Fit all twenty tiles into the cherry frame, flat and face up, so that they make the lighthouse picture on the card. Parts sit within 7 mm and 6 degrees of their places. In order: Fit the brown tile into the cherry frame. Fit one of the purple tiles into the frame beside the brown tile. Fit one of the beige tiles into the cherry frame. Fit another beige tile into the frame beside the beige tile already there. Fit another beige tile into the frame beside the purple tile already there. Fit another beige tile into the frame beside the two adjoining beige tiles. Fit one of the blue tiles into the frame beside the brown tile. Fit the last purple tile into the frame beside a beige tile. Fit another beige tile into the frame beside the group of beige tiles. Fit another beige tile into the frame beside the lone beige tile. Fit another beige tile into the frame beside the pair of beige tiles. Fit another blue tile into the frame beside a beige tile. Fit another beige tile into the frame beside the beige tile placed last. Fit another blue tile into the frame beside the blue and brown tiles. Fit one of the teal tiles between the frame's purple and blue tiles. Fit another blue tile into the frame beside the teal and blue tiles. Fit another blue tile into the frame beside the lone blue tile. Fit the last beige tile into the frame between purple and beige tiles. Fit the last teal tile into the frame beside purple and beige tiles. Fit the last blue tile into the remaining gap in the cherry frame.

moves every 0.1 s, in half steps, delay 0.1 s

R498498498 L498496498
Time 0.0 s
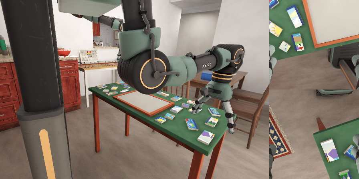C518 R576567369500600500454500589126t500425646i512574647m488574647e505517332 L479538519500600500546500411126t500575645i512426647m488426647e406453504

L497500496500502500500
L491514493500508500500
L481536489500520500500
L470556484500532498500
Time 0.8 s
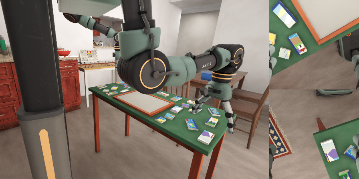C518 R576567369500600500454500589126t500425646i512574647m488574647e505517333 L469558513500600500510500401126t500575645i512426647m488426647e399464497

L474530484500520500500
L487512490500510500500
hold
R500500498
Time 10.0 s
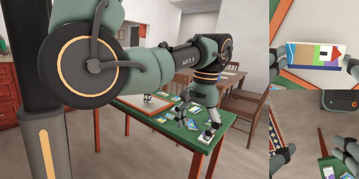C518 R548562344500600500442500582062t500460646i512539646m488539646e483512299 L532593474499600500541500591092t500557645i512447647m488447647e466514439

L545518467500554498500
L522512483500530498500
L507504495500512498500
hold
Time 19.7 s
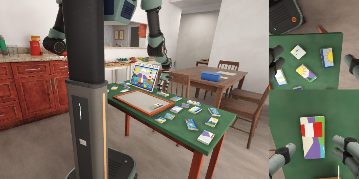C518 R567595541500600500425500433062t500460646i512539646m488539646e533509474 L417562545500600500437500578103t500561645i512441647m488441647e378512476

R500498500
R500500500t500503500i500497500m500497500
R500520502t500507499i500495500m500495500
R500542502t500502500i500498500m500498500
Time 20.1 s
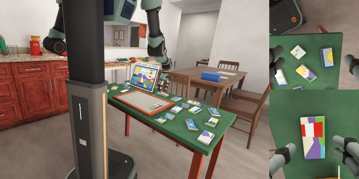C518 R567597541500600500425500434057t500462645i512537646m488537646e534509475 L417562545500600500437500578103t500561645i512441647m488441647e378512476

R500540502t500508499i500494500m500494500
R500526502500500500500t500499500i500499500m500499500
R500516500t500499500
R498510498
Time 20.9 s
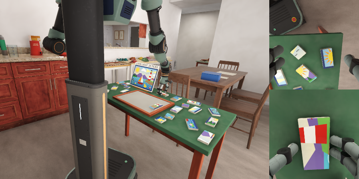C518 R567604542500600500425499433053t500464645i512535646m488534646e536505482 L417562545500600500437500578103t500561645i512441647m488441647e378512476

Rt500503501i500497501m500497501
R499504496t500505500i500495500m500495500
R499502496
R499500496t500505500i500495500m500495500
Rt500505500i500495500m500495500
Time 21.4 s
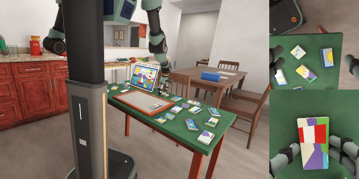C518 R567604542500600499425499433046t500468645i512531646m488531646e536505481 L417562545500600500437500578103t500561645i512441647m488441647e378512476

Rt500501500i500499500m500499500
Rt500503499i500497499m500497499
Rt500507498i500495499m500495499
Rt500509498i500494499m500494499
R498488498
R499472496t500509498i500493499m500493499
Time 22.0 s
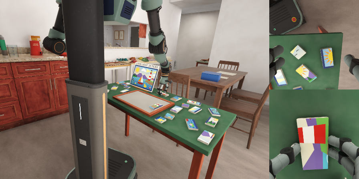C518 R567603542500600499425499434044t500469645i512531646m488531646e535506480 L417562545500600500437500578103t500561645i512441647m488441647e378512476

R490458483500498500500
R479452461500496500500
R464458437
R454466419500496500500
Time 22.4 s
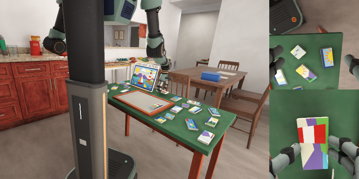C518 R562595534500600500427500432044t500469645i512530646m488530646e530513465 L418562545500600500437500578103t500561645i512441647m488441647e378512476

R447478410500496500500
R440488401500496500500
R434496391
R434500389
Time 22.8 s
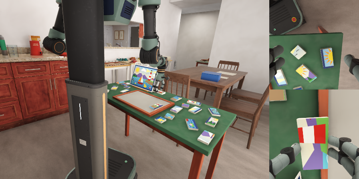C518 R550592513500600500428500430044t500469645i512530646m488530646e518518442 L417562545500600500437500578103t500561645i512441647m488441647e378512476

R432504386
R432512386
R442518400
R459520430
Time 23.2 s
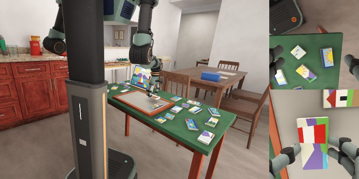C518 R536594490500600500428500430044t500469645i512530646m488530646e506514420 L417562545500600500437500578103t500561645i512441647m488441647e378512476

R475516460
R490508483
hold
hold
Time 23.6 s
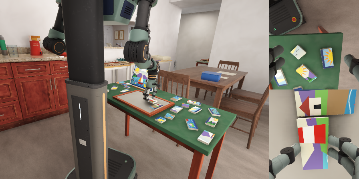C518 R532596485500600500428500430044t500469645i512530646m488530646e503512415 L417562545500600500437500578103t500561645i512441647m488441647e378512476

hold
hold
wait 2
R498498500
hold
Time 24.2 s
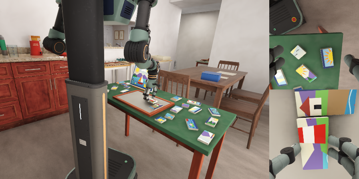C518 R532596485500600500428500430044t500469645i512530646m488530646e503512416 L417562545500600500437500578103t500561645i512441647m488441647e378512476

hold
R502514500
R502528500
R504522499
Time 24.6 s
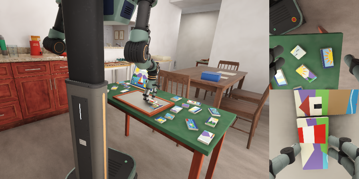C518 R533599485500600500428500430044t500469645i512530646m488530646e503513417 L417562545500600500437500578103t500561645i512441647m488441647e378512476

R504508497
R502502496
hold
hold
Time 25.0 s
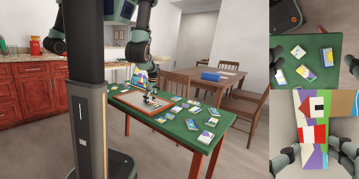C518 R533601484500600500428500430044t500469645i512530646m488530646e504513417 L417562545500600500437500578103t500561645i512441647m488441647e378512476

hold
Rt500504499i500496499m500496499
R500500500t500499500i500499500m500499500
Rt500498500i500502500m500502500
R500498500t500498500i500503500m500503500
R500486500t500497500i500505500m500505500
R502470496t500493500i500507500m500507500
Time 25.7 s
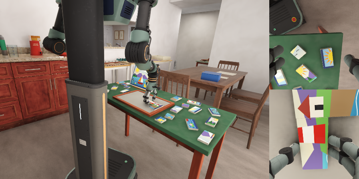C518 R533600485500600500428500430049t500466645i512533646m488533646e504513417 L417562545500600500437500578103t500561645i512441647m488441647e378512476

R518458488500504500500i500506500m500506500
R538456475500506500500
R566470456500510500500
R590488443500514500500
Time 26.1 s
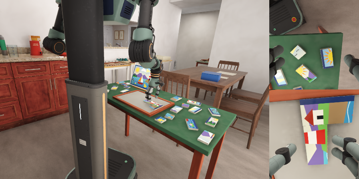C518 R541592479501600500425500434061t500460645i512538646m488538646e514510409 L417562545500600500437500578103t500561645i512441647m488441647e378512476

R601498436500518502500
R603500437500522502500
R599498438500526500500
R601498436500530498500
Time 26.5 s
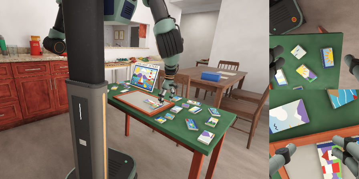C518 R563592466500600500415500447061t500460645i512538646m488538646e541498398 L418562545500600500437500578103t500561645i512441647m488441647e378512476

R599498438500536500500
R601498436500544500500
R601498436500552500500
R601500434500558500500
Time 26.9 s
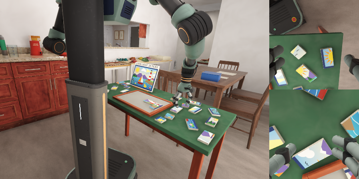C518 R585592452499600499403499477061t500460645i512538646m488538646e559484396 L418562545500600500437500578103t500561645i512441647m488441647e378512476

R597498438500566498500
R599498436500576498500
R601506436500586498500
R594512442500588500500
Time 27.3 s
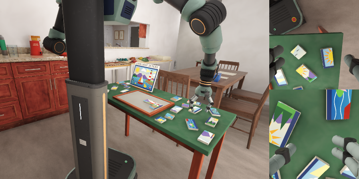C518 R608593438500600500406500533061t500460645i512538646m488538646e567478399 L418562545500600500437500578103t500561645i512441647m488441647e378512476

R568514456500570500500
R542512471500548498500
R516506488498522498500
hold
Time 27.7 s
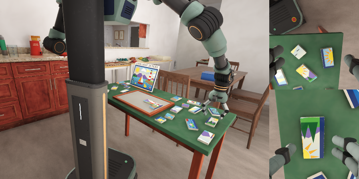C518 R619595431500600500425500566061t500460645i512538646m488538646e567482403 L418562545500600500437500578103t500561645i512441647m488441647e378512476

hold
R496498499500500500500
hold
hold
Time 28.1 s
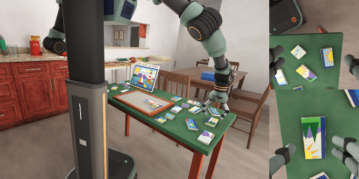C518 R618595431500600500425500567061t500460645i512538646m488538646e567483403 L418562545500600500437500578103t500561645i512441647m488441647e378512476

hold
hold
hold
R498496502
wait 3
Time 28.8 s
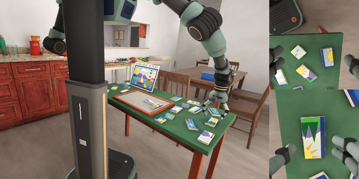C518 R618595432500600500425500566061t500460645i512538646m488538646e567482403 L418562545500600500437500578103t500561645i512441647m488441647e378512476

R500524500t500505500i500495500m500495500
R500548500500500498500
R498544502t500505500i500495500m500495500
R498526502t500505500i500495500m500495500
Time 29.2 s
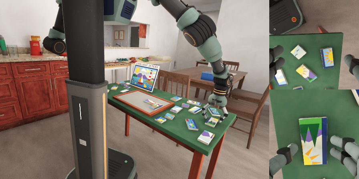C518 R618603432500600500425500566053t500465645i512534646m488534646e564490409 L418562545500600500437500578103t500561645i512441647m488441647e378512476

R498510500t500505500i500495500m500495500
R498502498t500505500i500495500m500495500
Rt500499500i500495500m500495500
Rm500500501
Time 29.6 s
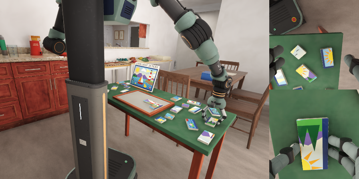C518 R618604432500600500425500566046t500467646i512531647m488530647e564491411 L417562545500600500437500578103t500561645i512441647m488441647e378512476

Rt500503500i500499500m500499500
Rt500508499i500498500m500497500
Rt500512498i500496499m500494499
R500498498t500510498i500495499
R500486498i500493499m500492499
